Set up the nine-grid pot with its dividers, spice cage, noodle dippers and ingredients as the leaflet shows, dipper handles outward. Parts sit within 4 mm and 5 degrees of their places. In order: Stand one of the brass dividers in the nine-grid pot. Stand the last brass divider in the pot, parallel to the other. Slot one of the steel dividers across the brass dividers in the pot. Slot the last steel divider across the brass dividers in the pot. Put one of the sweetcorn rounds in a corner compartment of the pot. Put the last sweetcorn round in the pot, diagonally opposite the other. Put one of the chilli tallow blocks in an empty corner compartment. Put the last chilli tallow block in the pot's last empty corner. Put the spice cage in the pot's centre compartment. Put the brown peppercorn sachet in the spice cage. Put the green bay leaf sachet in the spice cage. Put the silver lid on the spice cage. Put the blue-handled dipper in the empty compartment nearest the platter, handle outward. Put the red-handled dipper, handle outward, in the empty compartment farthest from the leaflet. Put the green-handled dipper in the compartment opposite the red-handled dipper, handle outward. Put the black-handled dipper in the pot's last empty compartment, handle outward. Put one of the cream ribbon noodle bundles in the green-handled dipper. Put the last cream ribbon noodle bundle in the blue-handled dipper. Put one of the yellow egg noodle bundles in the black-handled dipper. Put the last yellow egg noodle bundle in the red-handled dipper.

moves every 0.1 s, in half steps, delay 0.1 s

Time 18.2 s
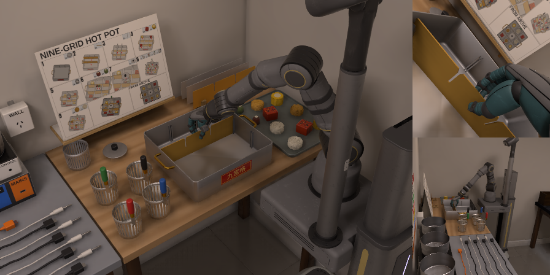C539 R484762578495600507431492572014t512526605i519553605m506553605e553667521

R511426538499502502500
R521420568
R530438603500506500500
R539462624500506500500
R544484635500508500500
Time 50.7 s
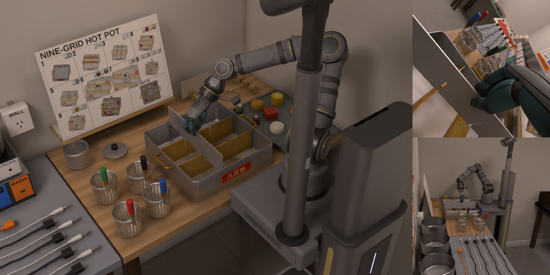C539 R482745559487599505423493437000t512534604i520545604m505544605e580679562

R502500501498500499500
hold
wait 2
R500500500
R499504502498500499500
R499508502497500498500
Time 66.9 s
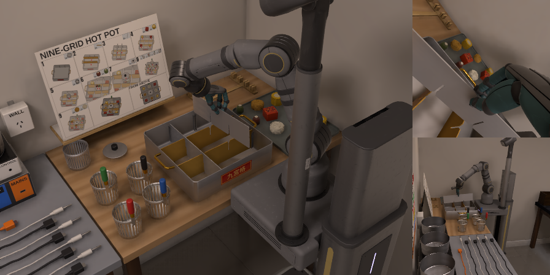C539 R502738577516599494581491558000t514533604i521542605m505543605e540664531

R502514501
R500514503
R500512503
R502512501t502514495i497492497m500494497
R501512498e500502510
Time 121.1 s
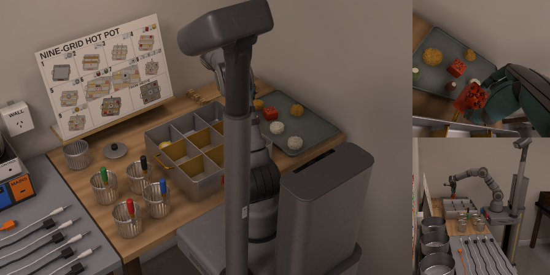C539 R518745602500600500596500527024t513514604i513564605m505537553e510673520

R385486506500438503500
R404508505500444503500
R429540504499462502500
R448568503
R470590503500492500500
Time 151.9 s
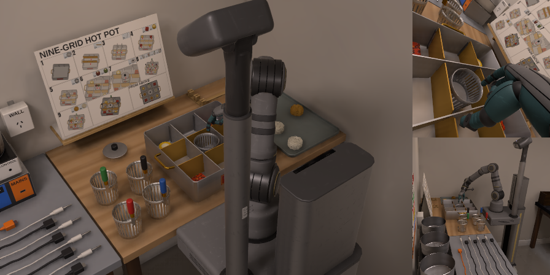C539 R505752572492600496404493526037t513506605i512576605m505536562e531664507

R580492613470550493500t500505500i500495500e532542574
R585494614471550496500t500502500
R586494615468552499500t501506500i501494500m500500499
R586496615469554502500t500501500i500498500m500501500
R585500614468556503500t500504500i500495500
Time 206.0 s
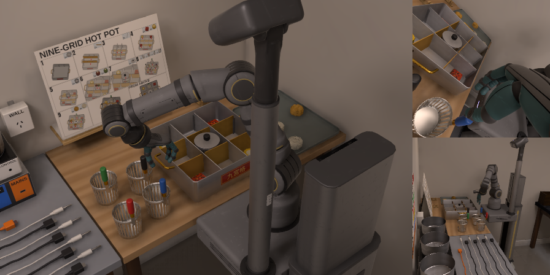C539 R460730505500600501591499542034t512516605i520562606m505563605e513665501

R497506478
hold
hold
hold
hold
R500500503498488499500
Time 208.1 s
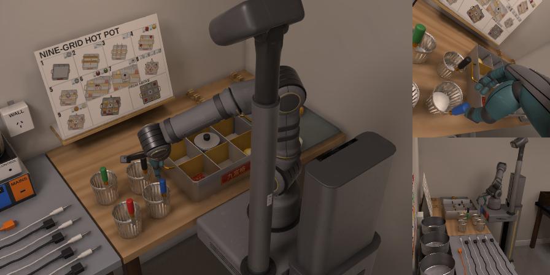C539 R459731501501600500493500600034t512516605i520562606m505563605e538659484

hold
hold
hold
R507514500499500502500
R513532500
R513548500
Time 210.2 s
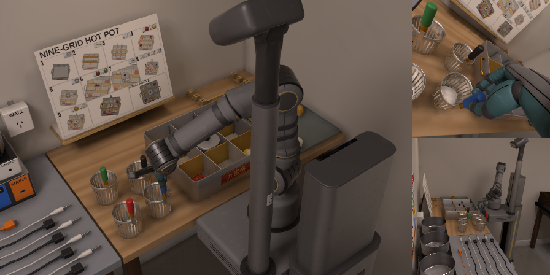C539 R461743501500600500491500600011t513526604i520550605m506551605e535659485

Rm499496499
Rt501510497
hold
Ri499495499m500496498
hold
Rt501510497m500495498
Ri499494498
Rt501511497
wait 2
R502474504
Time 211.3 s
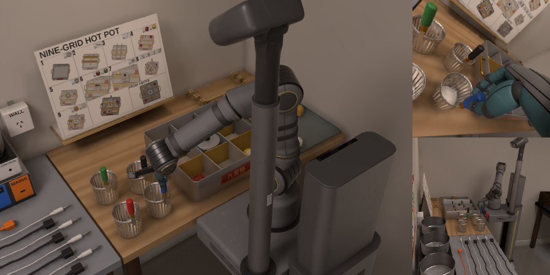C539 R461743501500600500491500600011t512527604i520549605m505551605e535659485

R502446504t501512496
R501408506
R506384509i499494498m500494497
R516378525500494500500
R529390544500484500500
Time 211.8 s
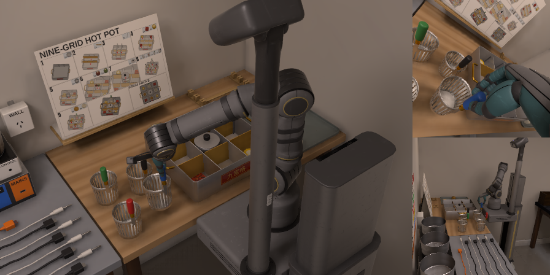C539 R462727502500600500490500600010t512527604i520549605m505551605e543660481

R547418568502468501500
R558446586500454503500
R570468603502444504500
R578480613502440504500e603540500
R580486620505438504500e603540532
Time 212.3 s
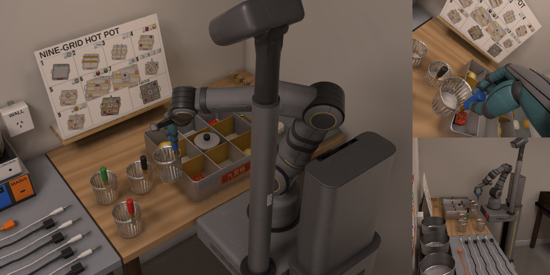C539 R473715519498600500462499592010t512527604i520549605m505551605e562666475

R582488621505438504500e602542564
R582490624503440502500e594546575
R582492624502440504500e581548576
R582492624502440504500e566548575
R582492624502440504500e556550582
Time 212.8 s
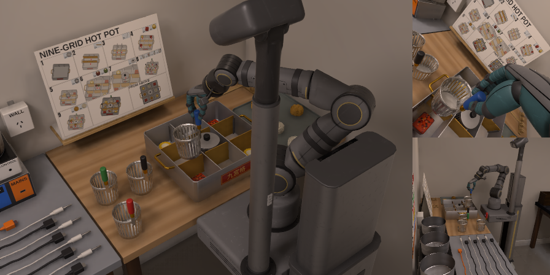C539 R489712542494600500427496568010t512527604i520549605m505551605e580675488

R584490625502440504500e548552593
R584492625500440503500e538556603
R584492625500440503500e524558611
R582492624500440503500e509558614
R578494619500440503500e495556616
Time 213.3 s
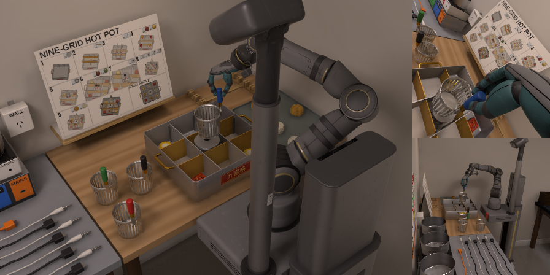C539 R505710567492600497406493533010t512527604i520549605m505551605e588686509

R575496614500440503500e479552614
R566504602500446503500e470546603
R557516588502454501500e467542588
R542530564500470500500
R527540540
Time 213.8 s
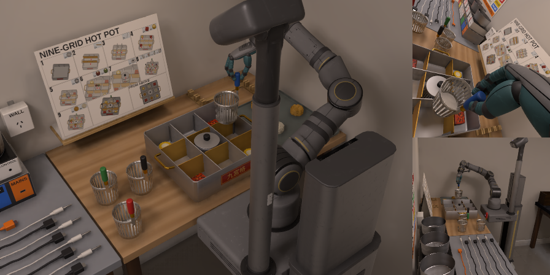C539 R518712586491599494400491498010t512527604i520549605m505551605e583696528

R514532521
hold
hold
hold
hold
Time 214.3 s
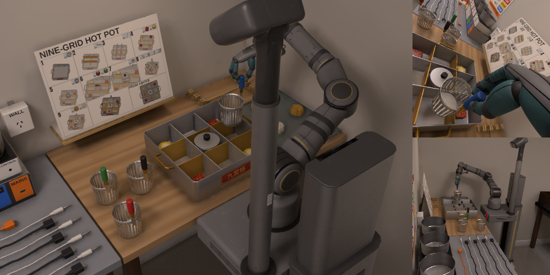C539 R520717589492599493400491496010t512527604i520549605m505551605e583698530

hold
hold
hold
R498498499
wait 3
R497518500494502498500
R496538502488504496500
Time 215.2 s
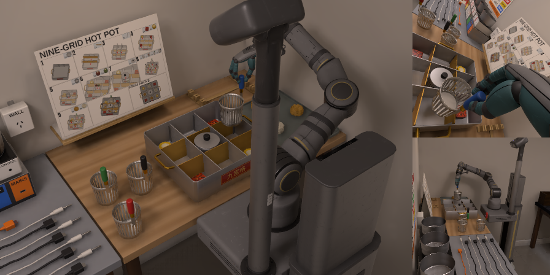C539 R520716588492599493400492496010t512527604i520549605m505551605e583698530

R496562502488504496500
R497574500e508506496
R498582499e513508490
R498582499e511502488
R500574500e507500490
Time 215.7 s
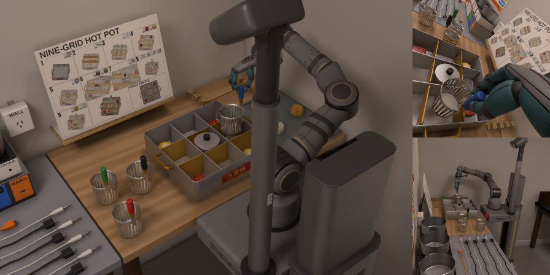C539 R520729588494599488400493498010t512527604i520549605m505551605e585700529

R500562500
R500540500
hold
hold
Rt501511497i499493497
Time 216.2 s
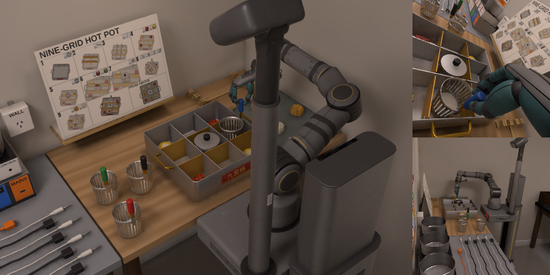C539 R520739588494599488400493498010t512527604i520549605m505551605e585700529

hold
hold
R500504500
R500508500
R500512500
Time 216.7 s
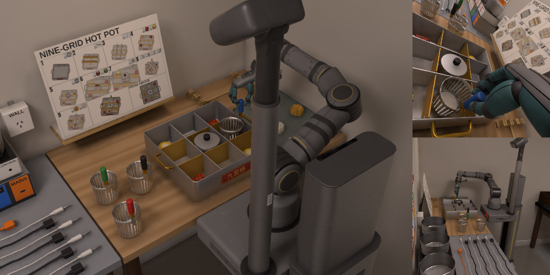C539 R520740588494599488400493498010t512527604i520549605m505551605e585700529

R500512500t501509498i499495499m500495498
Rt500503499i500498499m500498499
Rt500499500i500501500m500501500
Rt500499500
Rt500498500i500502500m500502500
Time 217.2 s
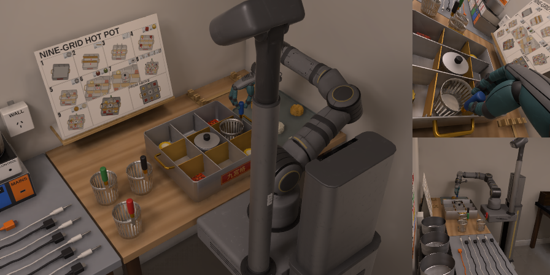C539 R520741588494599488400493498013t512525605i521549605m505552605e586701529

Rt500498500i500503500m500503500
Rt500494500i500507500m500506500
Rt501494500i500508500m500506500
Rt501496500
Ri500504500
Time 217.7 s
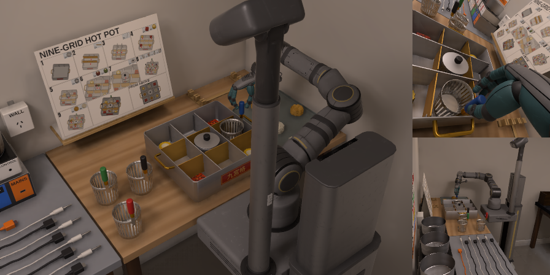C539 R520741588493599488400493498025t512519605i520557605m505558605e586701529

hold
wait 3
R501502508
R503502512t501504500i500498500m500497500
R502504514t501506500i500496500m500495500
R501502508
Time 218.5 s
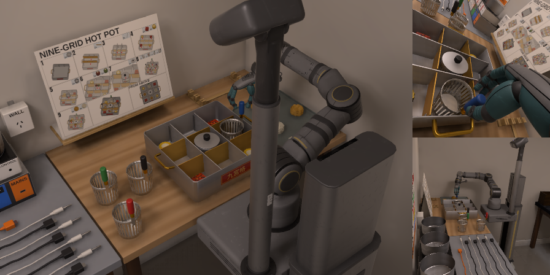C539 R520742589493599488400493498025t512520605i520559605m505558605e585701530

Rt500505500i500496500m500495500
Rt500504500i500496500m500495500
Rt500504500i500496500m500495500
Rt500505500i499496500m500495500
Rt500500499i499495500m500501500
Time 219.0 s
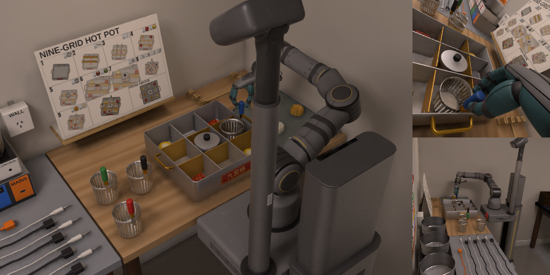C539 R520742590493599488400493498014t513526605i520553605m505552606e585702530

Rt500500499i500495500m500501499
Rt500506499i500499500m500497499
Rt501511498i499499499m500494499
Rm500495499
Rt501510497i499497498m500495498
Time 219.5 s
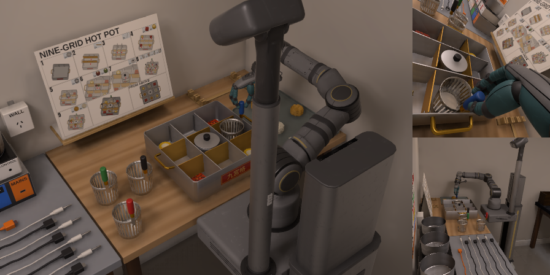C539 R520742590493599488400493498012t513527605i520551605m505551606e585702530

Rm500494497
hold
hold
R498496499500502500500
R498494496
R496496495
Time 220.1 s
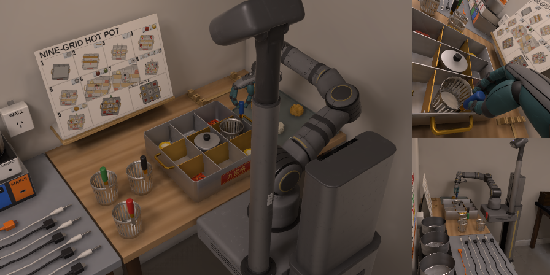C539 R520742590493599488400493499011t513527605i520551605m506551605e585701529

R496500492500502500500t500507498i500497499m499496498
R496502495t500502500i500499500m500498500
Rt500499500i500501500m500501500
Rt500499500i500502500
Rt500498500i500502500m500502500
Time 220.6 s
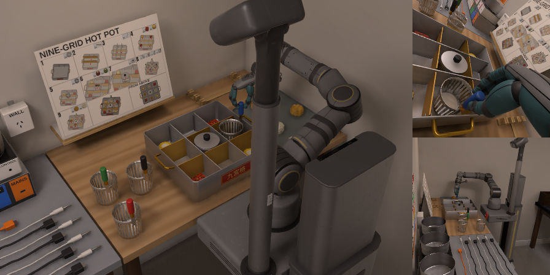C539 R520742589493599488400493500014t513526605i520552605m506552606e586701529

Rt500498500i500503500m500503500
Rt500494499i500506500m500507499
Rt500494499i500506500
Rm500505500
Rm500502500
hold
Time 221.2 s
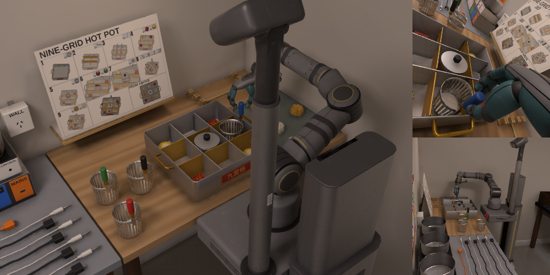C539 R520742589493599488400493500028t513519604i520559605m506560605e586701529

hold
R498474499
R493448492t500497500i500503500m500503500
R476426469501496498500
R453424442501492498500
R432444414501486498500
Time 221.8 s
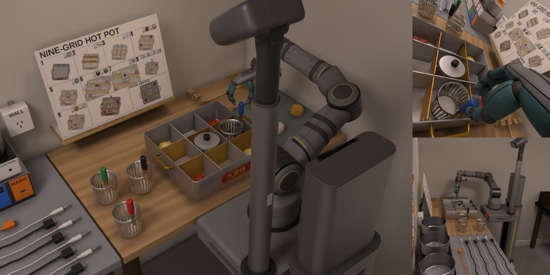C539 R518734586494599489400493499033t513517604i520562605m506562605e585697527

R418468396503482500500
R411488386504480498500
R409498382504480498500
R408502379503478500500e496482489
R410504380503478500500e491484498
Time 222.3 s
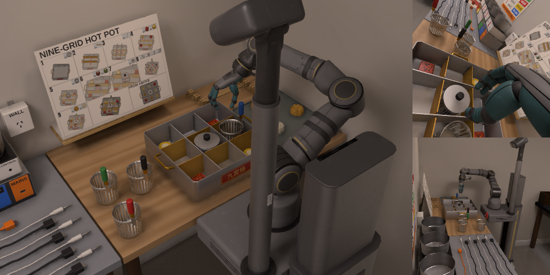C539 R502728566497600491401495487034t513516604i520562605m506563605e584690522

R409504382503480500500e484482505
R409504382503480500500
R407504380503480500500
R407504380503480500500
R407504380503480500500
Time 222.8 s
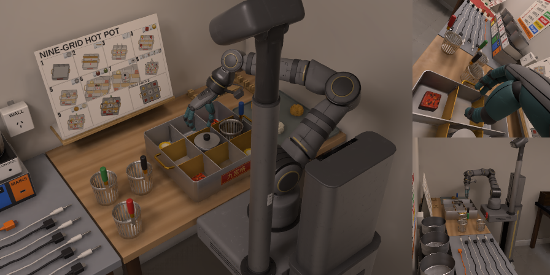C539 R484729542499600493404497473034t513516604i520562605m506563605e579685523

R409504382503480502500
R409502382503480502500e430462523
R410502380503480502500e420460520
R408502379503480502500e409456514
R408502379503480502500e399454504
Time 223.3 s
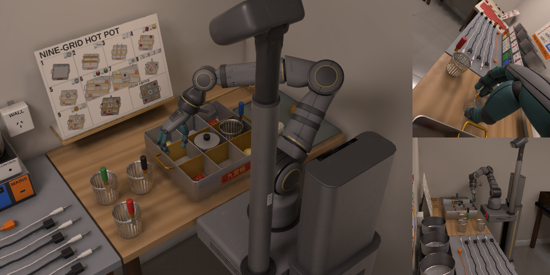C539 R466730518500600496409498460034t513516604i520562605m506563605e564676527

R407502380503480502500e389454494
R409502382503480502500e385456484
R408502383503480502500e383460472
R412500387503482502500e385466464
R425500404503484502500
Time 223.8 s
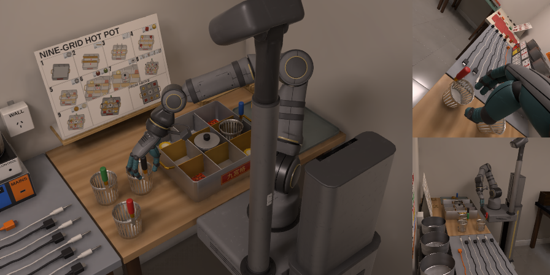C539 R448731495501600499415500447034t513516604i520562605m506563605e542668523

R442498427503488502500
R464498455
R481496478500496503500
hold
R499498502
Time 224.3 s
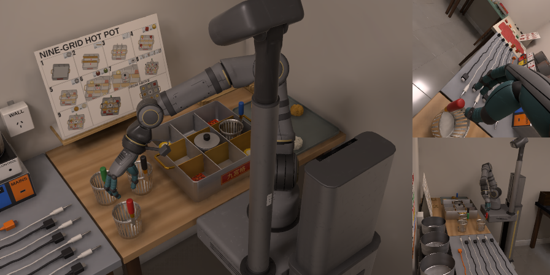C539 R439731482500600500419500442034t513516604i520562605m506563605e532665519

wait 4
R500500503
hold
hold
hold
R512514501
R517530500
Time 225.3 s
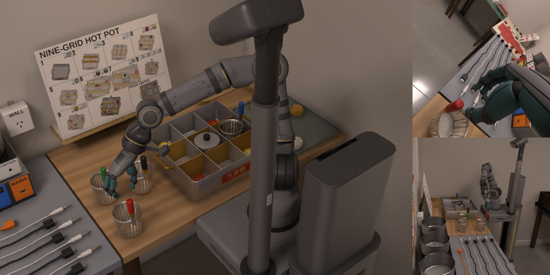C539 R439731482500600500419500442034t513516604i520562605m506563605e532665519

R517548500
R512556501t500502500i500498500m500498500
R506554502t500504500i500496500m500495500
R503542502
R502526501t500504500i500496500m500495500
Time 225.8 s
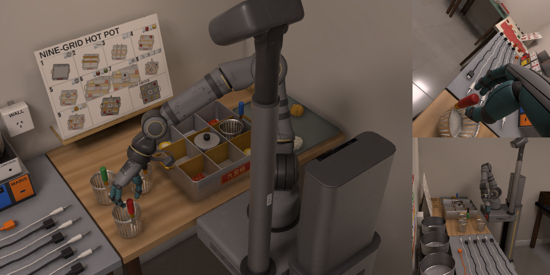C539 R441741482500600500419500442028t513519604i520559605m506559605e531666520

Ri500496500m500495500
Rt500503500i500496500m500495500
Rt500503500i500496500m500495500
Ri500496500m500495500
Rt500503500i500496500m500495500
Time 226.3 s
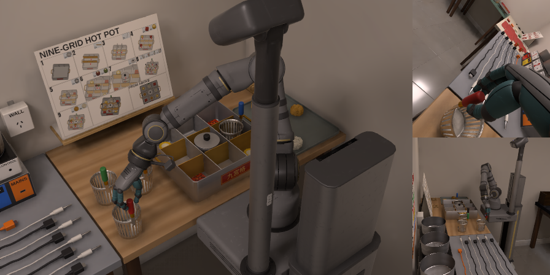C539 R441743482500600500419500442017t513523604i520554605m506552605e530666520

Rt500503500i500496500m500495500
Rt500503500i500496500m500495500
Rt500499500i500496500m500499500
Rt500502500i499499500m500499499
Rt500508498i499498499m499497498
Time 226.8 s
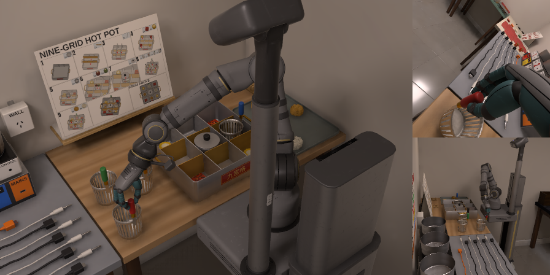C539 R441743482500600500419500442013t513523604i520550606m506548605e530666520

Rt501512497i499497499m499496498
Rt501509498i499497499m500497499
Ri499495498m500496498
Rt500507498
hold
Rm500496499
R500484503
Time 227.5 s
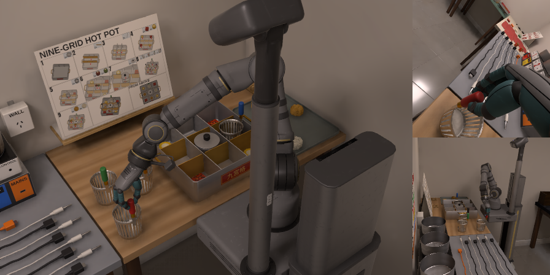C539 R441743482500600500419500442011t513525604i520550605m505547605e530666520

R500460503
R504428505
R510398510
R528386523
R552392541t501510498
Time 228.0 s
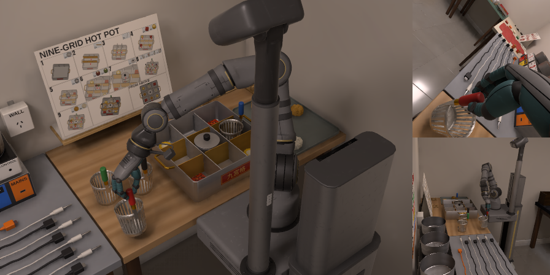C539 R442729483499600500419500442011t513525604i520550605m505547605e536665520

R576416562502500501500t501511497i499495499m500496498e596530539
R597442578504500501500t501512497m499495498e610544547
R607464588506500502500i499494498m499495497
R612474591
R612480591504500501500
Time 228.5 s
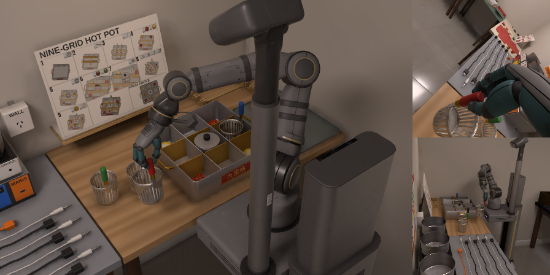C539 R460717498498600502419499442010t513526604i520550605m505547605e557674528

R612482591504500501500
R612482591504500501500e602576504
R612482591504498501500
R612482591504498501500
R610482590504498501500
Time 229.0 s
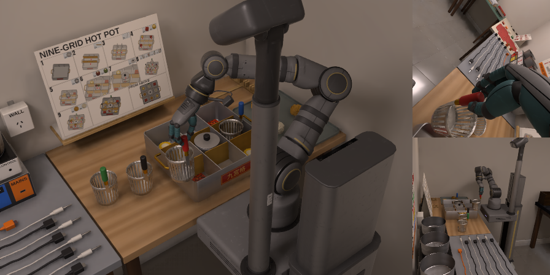C539 R481713515496600505419499441010t513526604i520550605m505547605e578688528

R610482590504500501500
R610482590504500501500e559542454
R610490590504500501500e553518432
R608502586504500501500e544502421
R589518572e533496430
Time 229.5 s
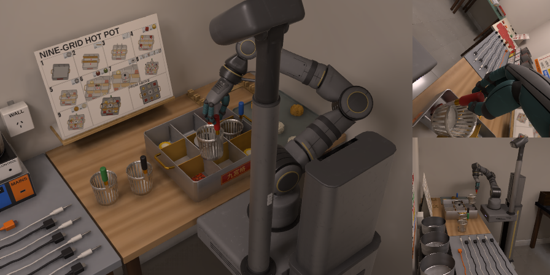C539 R503711533494600508419499442010t513526604i520550605m505547605e590696518

R560534550e520492443
R533536530e512492461
Re505494476
hold
hold
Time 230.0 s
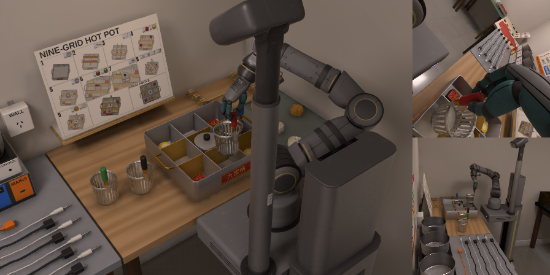C539 R511716539494599508419500441010t513526604i520550605m505547605e593696510

hold
Rm500496499
hold
hold
R497500500
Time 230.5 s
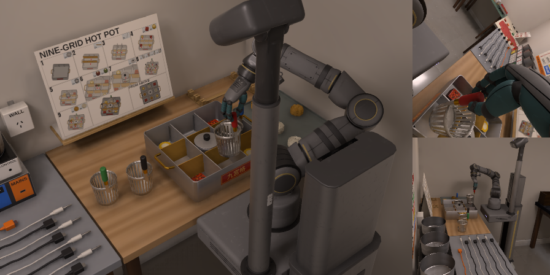C539 R511716540494599508419500442010t513526604i520550605m505547606e593696510

hold
hold
hold
R500502500502500501500
R501512498509498512500e514510475
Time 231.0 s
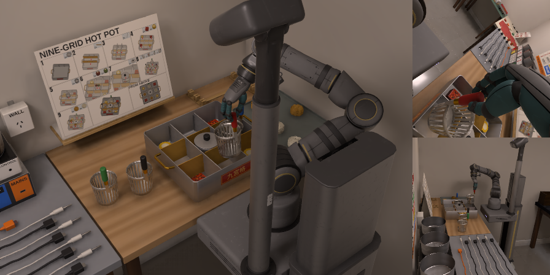C539 R511716539494599508419500441010t513526604i520550605m505547606e593696510

R504526498517498520500e524520451
R502550497517498520500e524514435
R502570497514498515500e515502434
R501584498e505490444
R500588500
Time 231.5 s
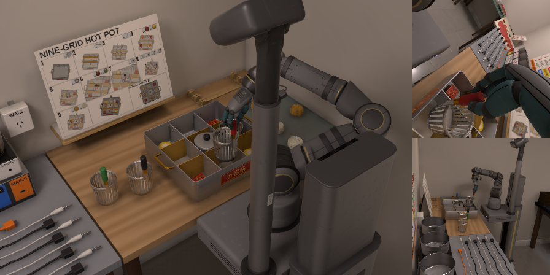C539 R511726539483597517420497440010t513526604i520550605m505547606e596697500

R502584501
R499572502
R499546502
R500524500
hold
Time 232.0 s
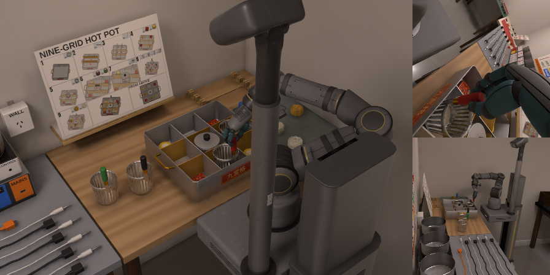C539 R511739539483597517420497440010t513526604i520550605m505547606e597698498

hold
hold
hold
R498504503500502500500
R496508505t500511497m500495497
